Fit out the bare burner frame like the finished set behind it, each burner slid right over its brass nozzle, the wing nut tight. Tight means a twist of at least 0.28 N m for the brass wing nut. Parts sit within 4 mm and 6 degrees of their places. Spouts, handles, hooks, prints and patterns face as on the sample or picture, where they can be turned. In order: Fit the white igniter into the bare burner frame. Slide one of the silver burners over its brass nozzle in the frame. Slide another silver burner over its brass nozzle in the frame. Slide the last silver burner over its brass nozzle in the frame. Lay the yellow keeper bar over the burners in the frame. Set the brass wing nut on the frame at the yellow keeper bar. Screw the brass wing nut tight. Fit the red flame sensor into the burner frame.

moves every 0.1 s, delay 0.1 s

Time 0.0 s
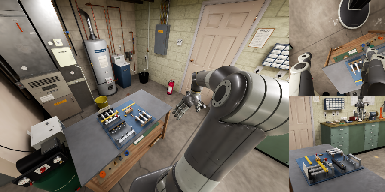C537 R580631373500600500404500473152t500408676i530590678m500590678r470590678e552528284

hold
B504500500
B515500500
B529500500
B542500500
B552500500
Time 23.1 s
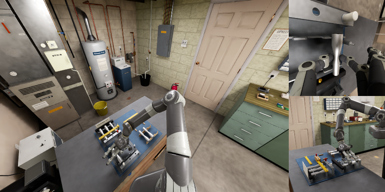C537 R445713331463584460440446442022t500475675i530606671m500520677r470606672e543588356

R500496500i500509493m500503501r500509493
R500489500i500506495r500506495
R500478500i500505496r500505496
R500467499i500506495r500506495
R507462506
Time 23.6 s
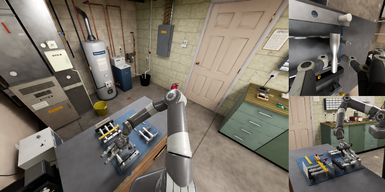C537 R445706331463584461440446442027t500473676i530617664m500524678r470617664e546582353

R519464515500499500500i500505496r500505496
R531475524i500505496r500505496
R538488531i500505496m500501500
R541497534i500503497r500504496
R542501535500500500500
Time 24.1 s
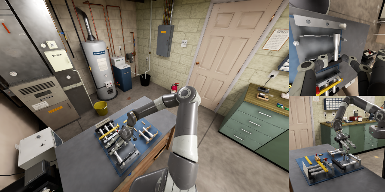C537 R457693341463584461440446441028t500473676i530622659m500524678r470622660e559576347

R542501535i500502498
R542500534
R542501534500500500500e524509492
R541501535
R541500534
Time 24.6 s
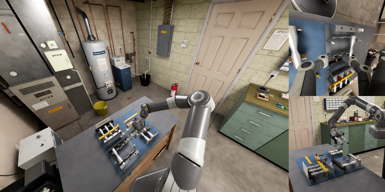C537 R480693360462584461441446441028t500473676i530624657m500525678r470624657e575580342

R541500534
R541502534
R542504534500501500500
R534511528
R523521519
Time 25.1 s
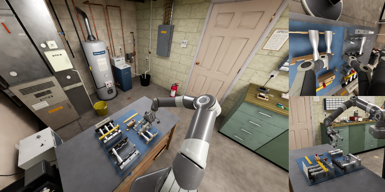C537 R502693379461584461441445441028t500473676i530625657m500525678r470624657e582585340

R510522509
R503516503
R500508500
R500503500
R500501500501500500500
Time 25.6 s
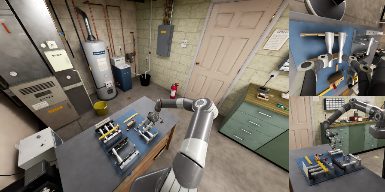C537 R509702385461584461440445441028t500473676i530625657m500525678r470624657e582591343

hold
hold
R500503500
R499510500
R499516500
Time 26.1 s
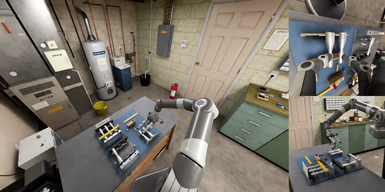C537 R509704385461584462440446441028t500473676i530625657m500525678r470624657e583593343

R500519500e501516505
R500518500
R500515500t500501500
R500510500t500509500m500492500
R500505500t500511500m500489500
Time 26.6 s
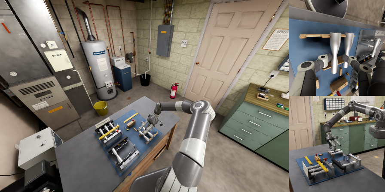C537 R508713385461584462441445441028t500474676i530625657m500525678r470624657e583599345

R500502500t500501500m500499500
Rt500508497i500497503m500489496r500497503
Rt500516492i500493506m500476488r500493506
Rt500526487m500463479r500493506
Ri500492506r500492506
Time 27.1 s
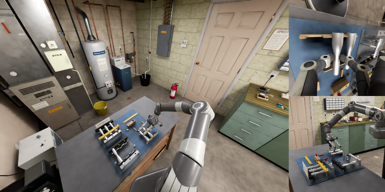C537 R508714385461584462440446441010t500482675i530620661m500515676r470620661e583599345

Rt500525488i500492506m500465480r500492506
Ri500492506r500492506
R500496500i500492505r500492505
R500490500i500492505r500492505
R500479499i500492505r500492505
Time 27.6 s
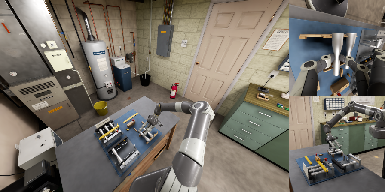C537 R508713385461584462440446441008t500483674i530610669m500515676r470610669e583599345

R500469499i500492505r500492505
R494463495
R483463486
R472472477
R465486469
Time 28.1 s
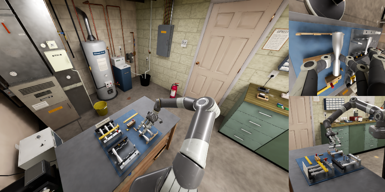C537 R505697382461584462440446441008t500483674i530600675m500515676r470600675e582587341

R460496465499500500500e492492501
R459500464e490495504
R459500464e487495506
R460499464e485494506
R460499465500500500500e483495507
